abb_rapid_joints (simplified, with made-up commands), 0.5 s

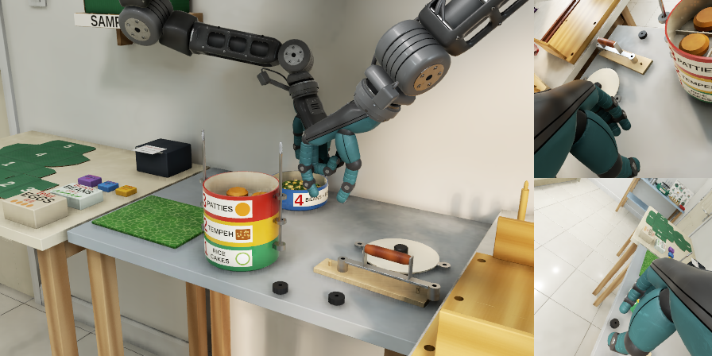R joints -55 92 -59 133 -84 -20 69, -99 -261 1001, 0 0 -100, 0 100 0, 16, tips 15 25 124, 15 69 126, 6 43 74, -10 41 66. L joints 29 22 -80 96 50 -63 -50, 275 -26 913, 12 19 -97, 44 87 22, 37, tips 15 -21 125, 24 -73 126, 6 -74 125, -10 -40 66. Torso joints 605. Base. Camera -814 -603 1294, 80 50 -33, 53 -85 0
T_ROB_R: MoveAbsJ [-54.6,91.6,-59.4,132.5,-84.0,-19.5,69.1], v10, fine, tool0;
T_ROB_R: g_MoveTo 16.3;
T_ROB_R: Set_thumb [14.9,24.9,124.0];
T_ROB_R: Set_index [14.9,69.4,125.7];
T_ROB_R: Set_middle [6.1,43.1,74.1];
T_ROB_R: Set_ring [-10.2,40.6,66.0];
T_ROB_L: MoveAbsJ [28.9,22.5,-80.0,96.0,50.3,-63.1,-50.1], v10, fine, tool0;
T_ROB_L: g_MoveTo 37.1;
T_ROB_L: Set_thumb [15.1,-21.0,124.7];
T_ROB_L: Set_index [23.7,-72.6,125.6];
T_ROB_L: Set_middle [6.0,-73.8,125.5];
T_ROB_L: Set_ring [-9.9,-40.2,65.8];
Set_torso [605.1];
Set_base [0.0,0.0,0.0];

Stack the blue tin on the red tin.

T_ROB_R: MoveAbsJ [-54.6,91.5,-59.4,132.5,-84.1,-19.5,69.2], v10, fine, tool0;
T_ROB_R: g_MoveTo 16.1;
T_ROB_R: Set_thumb [14.8,25.0,124.0];
T_ROB_R: Set_index [14.7,68.9,125.7];
T_ROB_R: Set_middle [5.7,43.2,74.3];
T_ROB_R: Set_ring [-10.2,40.6,66.1];
T_ROB_L: MoveAbsJ [32.3,14.2,-77.3,74.3,53.6,-60.2,-56.5], v200, fine, tool0;
T_ROB_L: g_MoveTo 26.0;
T_ROB_L: Set_thumb [15.2,-26.6,123.8];
T_ROB_L: Set_index [23.6,-66.4,124.7];
T_ROB_L: Set_middle [6.0,-68.1,124.7];
T_ROB_L: Set_ring [-9.9,-40.7,63.7];
Set_base [0.0,-0.1,0.0];
